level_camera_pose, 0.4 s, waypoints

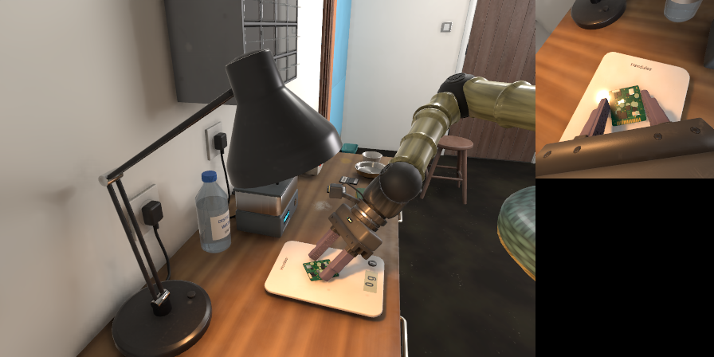R 99 435 528, -66 74 -15, -22 0 98, 54. Camera 471, -1 42 91, 100 2 0
R525609382434574485478500598054

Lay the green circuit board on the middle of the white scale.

R525610382434574485478500598044
